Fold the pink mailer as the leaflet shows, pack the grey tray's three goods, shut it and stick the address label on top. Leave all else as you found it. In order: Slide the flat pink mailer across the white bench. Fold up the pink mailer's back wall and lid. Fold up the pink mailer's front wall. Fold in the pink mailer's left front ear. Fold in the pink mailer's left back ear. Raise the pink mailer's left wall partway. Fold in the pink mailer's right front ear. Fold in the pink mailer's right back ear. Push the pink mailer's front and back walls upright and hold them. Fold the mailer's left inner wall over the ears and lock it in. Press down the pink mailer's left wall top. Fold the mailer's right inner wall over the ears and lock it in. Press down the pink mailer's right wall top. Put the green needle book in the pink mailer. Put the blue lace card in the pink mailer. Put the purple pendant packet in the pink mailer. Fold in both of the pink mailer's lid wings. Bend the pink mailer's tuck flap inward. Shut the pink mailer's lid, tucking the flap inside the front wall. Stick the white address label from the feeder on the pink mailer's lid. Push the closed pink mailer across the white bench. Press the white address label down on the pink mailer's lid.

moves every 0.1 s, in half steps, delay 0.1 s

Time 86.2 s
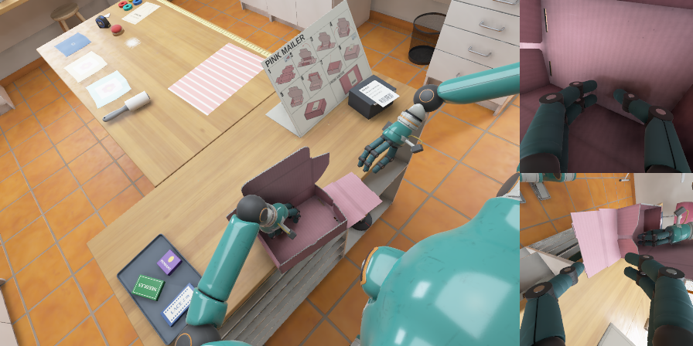C556 R548696373435564458443423471056t500460646i512533647m488533647e649627373 L485709339528593525430538439023t500519644i512479647m488479647e439668256

Rt500502500i500499500m500499500 Lt500510504
Rt500510499i500494499m500495499
Rt500501501i500504501m500504501 Lt500510504
Lt500511503
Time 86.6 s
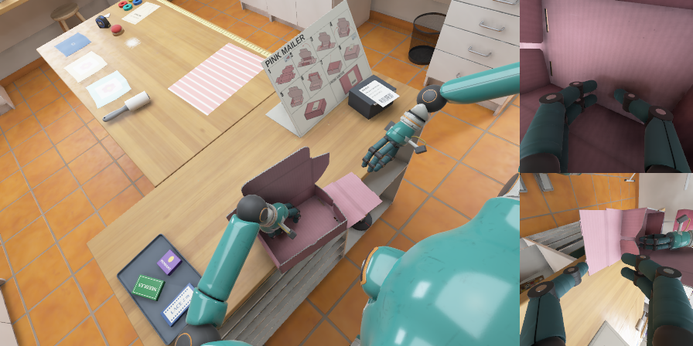C556 R549696374435564459446423465046t500466645i512529646m488529646e650626372 L485708339528593525430538439024t500520645i512479647m488479647e439668256

Lt500511503
R500500500 Lt500512503
hold
Lt500512503
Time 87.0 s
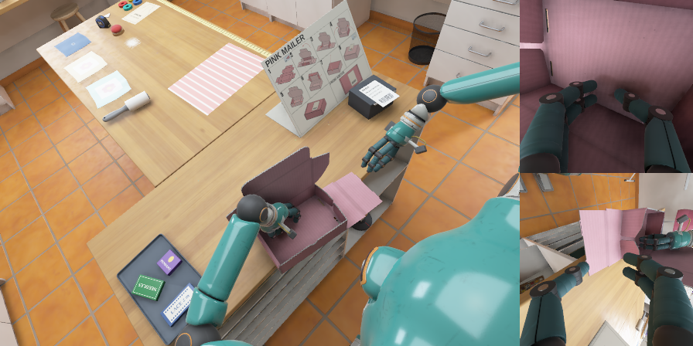C556 R549696373435564459446423465048t500466646i512532647m488532647e650626372 L485708339528593525430538439024t500520645i512479647m488479647e439668256

Lt500512503
Lt500513503
R498504502
R498524500 Lt500513503
R502544500498502502500 Lt500513503
R522546504495504509500e510518495
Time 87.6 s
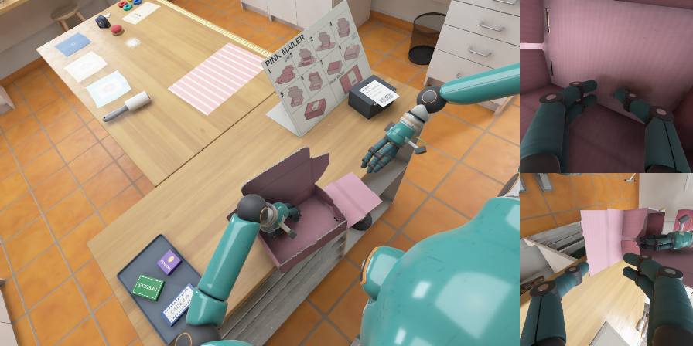C556 R549698373435564459446423465048t500466646i512532647m488532647e650628372 L485708339528593526430538439025t500521645i512479647m488479647e439668256

R543536508491506515500 Lt500514503
R551530507490508517500
R541544508488508521500e538560476
R525566512485510528500e543636464
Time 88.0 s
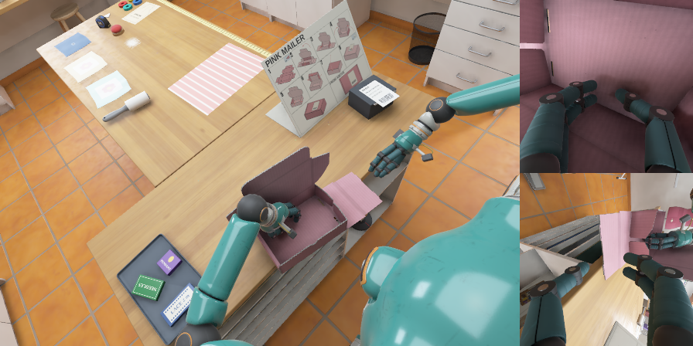C556 R557706374428556458452417472048t500466646i512532647m488532647e653630370 L485708339528593526430538439026t500522645i512479647m488479647e439668256

R509588507483508532500e533682449 Lt500513503
R494596501485506532500e505688443
R479586490488504523500e483660445
R464564479491502515500e474618454 Lt500512503
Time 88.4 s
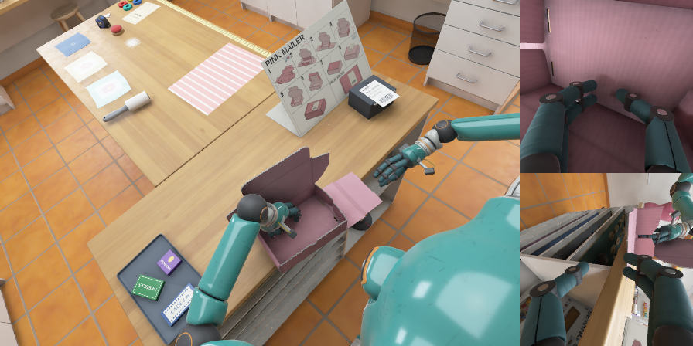C556 R560722376416533458470406485048t500466646i512532647m488532647e659664360 L485708339528593526430538439026t500522645i512479647m488479647e439668256

R453534466e479578464
R446506455
R456474462502500498500
R478448482503500494500 Lt500512503
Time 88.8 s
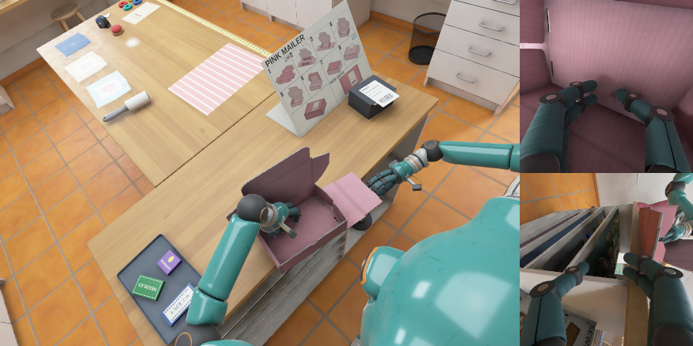C556 R551731369413526457477403489048t500466646i512532647m488532647e654683353 L485708339528593526430538439026t500522645i512479647m488479647e439668256

R494430501507500485500
R495420507510498477500e517396551 Lt500511503
R484414505514494473500e500374566
R476414504517492470500
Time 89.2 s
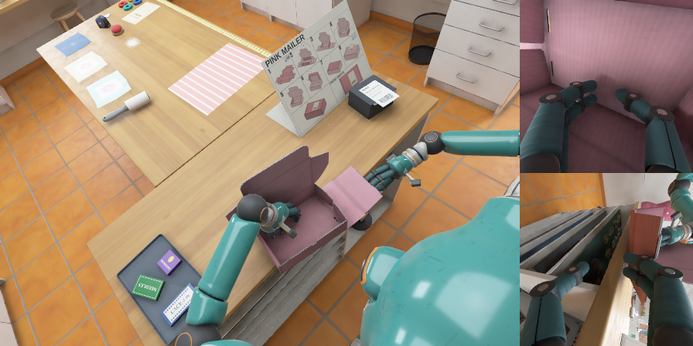C556 R548717367417537458467407484048t500466646i512532647m488532647e658669359 L485708339528593526430538439026t500522645i512479647m488479647e439668256

R464416499517488468500i500502500
R451418495515486470500e449420557 Lt500511502
R439424492515486472500e440478550
R428436487516484474500i500502500m500501500e420532552
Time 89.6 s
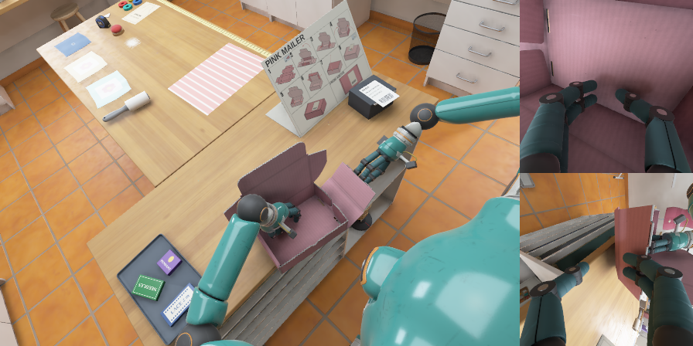C556 R541699366431559458450419469048t500466646i512532647m488532647e651645373 L485708339528593526430538439025t500522645i512479647m488479647e439668256

R416450484514482481500i500501500e395556556 Lt500511503
R406464483513480485500
R418480478507484491500m500502500
R439494476504492496500i500499500
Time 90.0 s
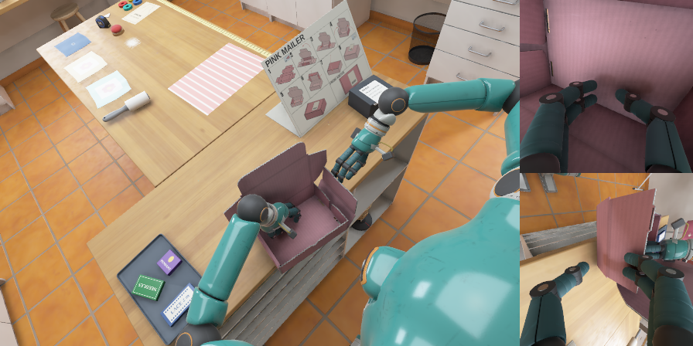C556 R524689363447573457444432454049t500466646i512533647m488531647e630654384 L485708339528593526430538439025t500521644i512479647m488479647e439668256

R460510476
R466518477m500502500 Lt500511504
R470526479
R474530484502500500500
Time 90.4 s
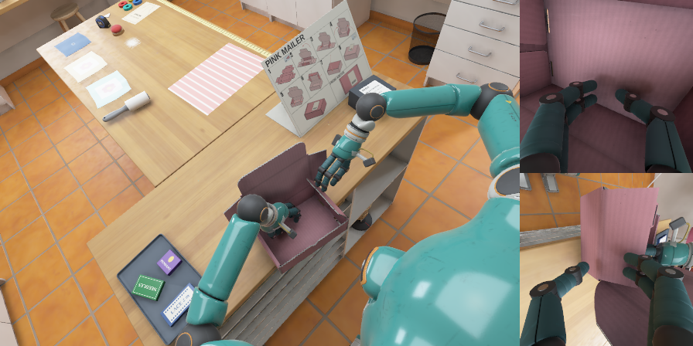C556 R514689357450575456444433451048t500466646i512532647m488532646e617658387 L485708339528593526430538439025t500521644i512479647m488479647e439668256

R481532488504500498500
R485530491504500496500m500502501
R492522497
hold
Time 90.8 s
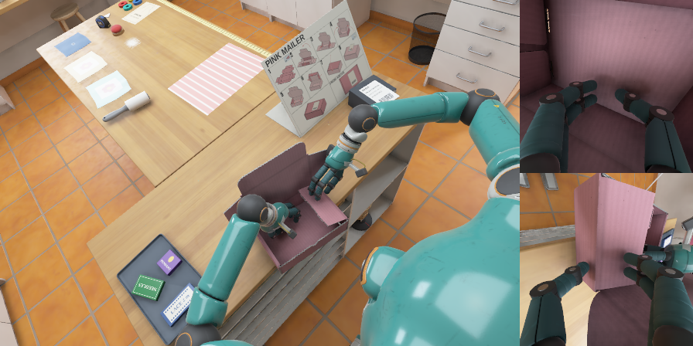C556 R510695355451576457443435450049t500466646i512532647m488533646e612662387 L485708339528593526430538439025t500521645i512479647m488479647e439668256

hold
R498502500
R500502498500510500500m500499500
R503502494500518500500
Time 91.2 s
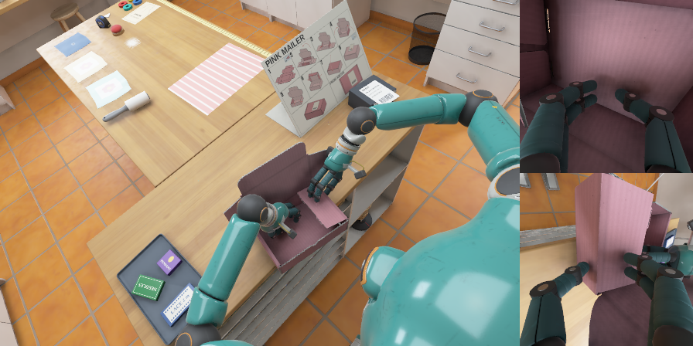C556 R510697355451576458443435450050t500466646i512532647m488534647e612663387 L485708339528593526430538439025t500521645i512479647m488479647e439668256

R507502493500522498500
R505502493500522498500m500498500
R504502496500514500500
hold
